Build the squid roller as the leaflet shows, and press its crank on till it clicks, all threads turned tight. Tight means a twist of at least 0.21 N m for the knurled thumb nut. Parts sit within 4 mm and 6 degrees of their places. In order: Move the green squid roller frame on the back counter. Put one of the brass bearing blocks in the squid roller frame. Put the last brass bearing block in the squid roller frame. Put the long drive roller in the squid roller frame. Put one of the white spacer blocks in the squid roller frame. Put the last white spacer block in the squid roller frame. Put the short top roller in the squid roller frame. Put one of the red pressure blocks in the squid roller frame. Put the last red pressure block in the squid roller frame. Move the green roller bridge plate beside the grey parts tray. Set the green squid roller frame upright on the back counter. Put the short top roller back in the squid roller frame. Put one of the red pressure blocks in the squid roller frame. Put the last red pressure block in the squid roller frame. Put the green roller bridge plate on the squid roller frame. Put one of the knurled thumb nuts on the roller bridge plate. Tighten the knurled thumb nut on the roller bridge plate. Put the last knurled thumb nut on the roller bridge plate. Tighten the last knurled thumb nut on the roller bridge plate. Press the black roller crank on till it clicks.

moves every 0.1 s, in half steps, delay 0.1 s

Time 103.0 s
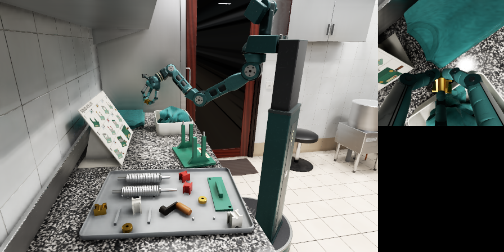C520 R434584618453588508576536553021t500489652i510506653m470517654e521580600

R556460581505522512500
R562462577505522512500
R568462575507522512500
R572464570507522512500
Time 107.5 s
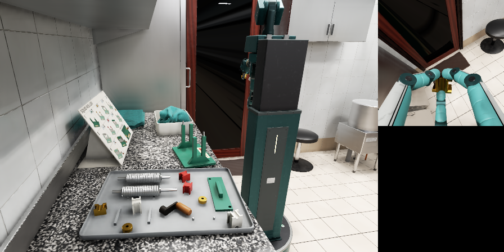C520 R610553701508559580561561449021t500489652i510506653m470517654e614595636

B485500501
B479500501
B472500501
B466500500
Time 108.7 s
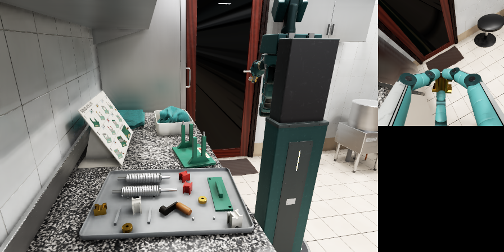C520 R618553653508559580561561449021t500489652i510506653m470517654e622595588

B429500501
B428500501
B428500500
B427500500
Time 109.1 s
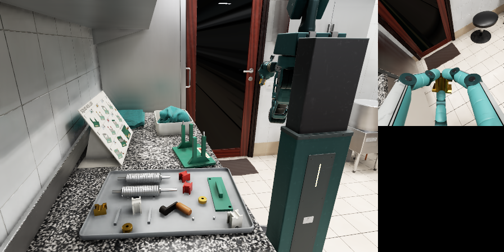C520 R623553623507559580561561450021t500489652i510506653m470517654e627595558

B428500500
B429500501
B431500501
B434500501
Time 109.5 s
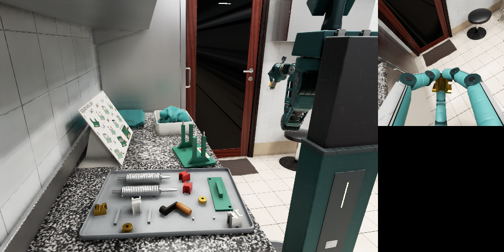C520 R628553592507559581561561450021t500489652i510506653m470517654e632595527

B437500500
B440500500
B444500500
B449500501
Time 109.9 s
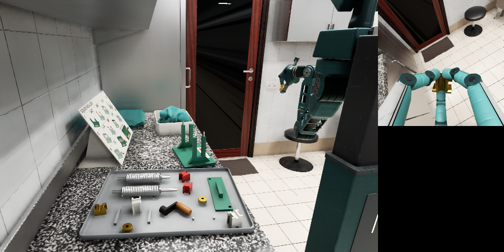C520 R633553564507559581561561450021t500489652i510506653m470517654e637595500

B454500501
B460500500
B466500500
B472500500
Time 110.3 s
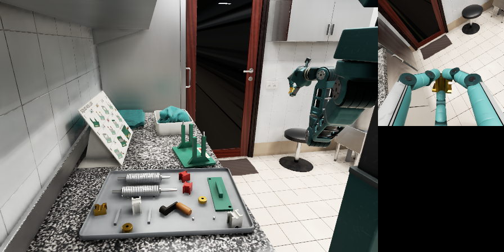C520 R636553544507559581561561450021t500489652i510506653m470517654e641595480

B479500500
B485500500
B492500500
B498500502
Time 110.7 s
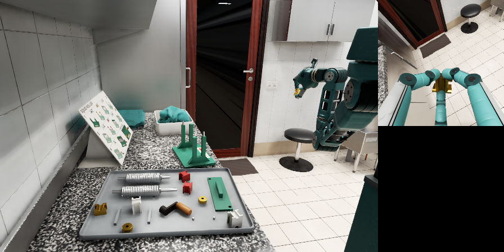C520 R638553534507559581561561450021t500489652i510506653m470517654e642595470

B500500507
B500500515
B500500523
R498498496 B500500532
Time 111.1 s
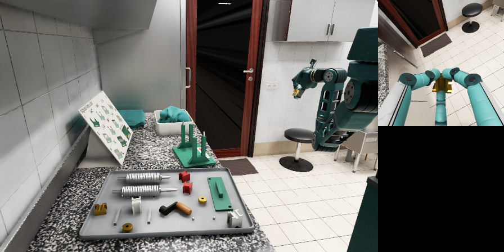C520 R635553535505559581562561451021t500489652i510506653m470517654e641595469

B500500540
B500500547
R498500500 B500500553
B500500559
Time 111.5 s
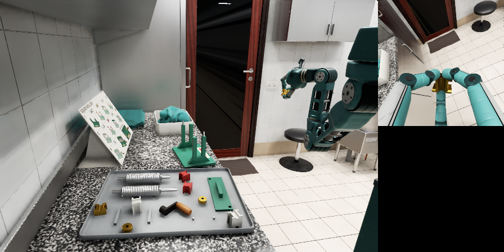C520 R619553534496559581568561459021t500489652i510506653m470517654e632595470

R498498498 B500500565
B500500570
B500500574
B500500577
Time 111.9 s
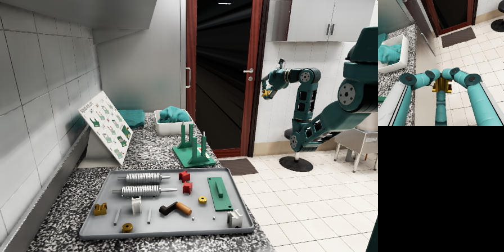C520 R592553528481559579574561472021t500489652i510506653m470517654e617595468

R500498498500498500500 B500500580
R500498498 B500500582
B500500583
B500500583
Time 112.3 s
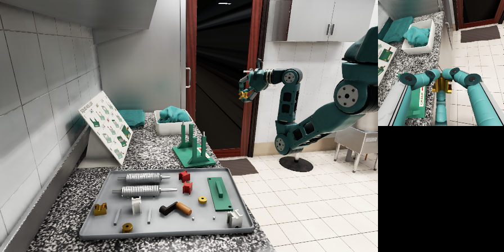C520 R560553515462559571579561491021t500489652i510506653m470517654e599595463

B500500582
B500500580
B500500578
B500500575
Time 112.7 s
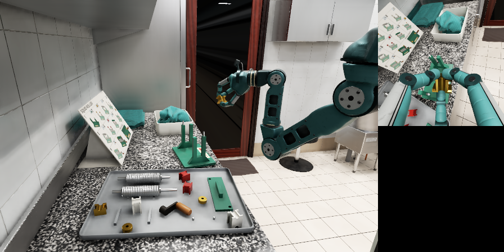C520 R532553493446559560579561511021t500489652i510506653m470517654e582595452

B500500571
B500500566
B500500560
B500500554
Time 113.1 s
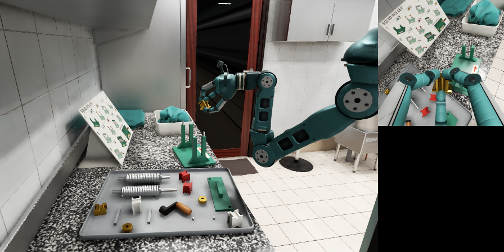C520 R512553469434559547574561528021t500489652i510506653m470517654e571595440

B500500547
R502500502 B500500541
B500500533
B500500525
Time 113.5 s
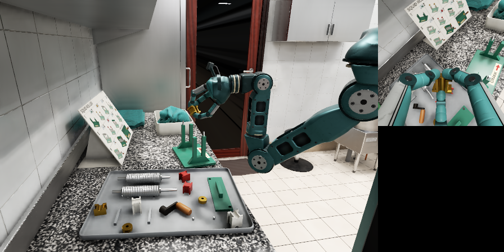C520 R502553451428559537569561538021t500489652i510506653m470517654e564595431

B500500516
R502498502 B500500508
B505500502
B515500500
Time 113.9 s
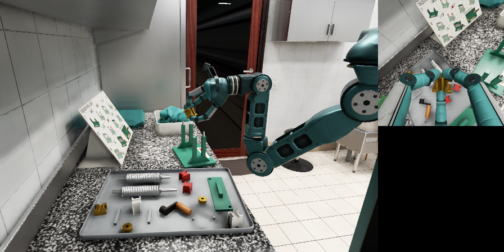C520 R499553444426559533567561542021t500489652i510506653m470517654e562595427

R496502502500502500500 B525500500
B525500500
B514500500
hold
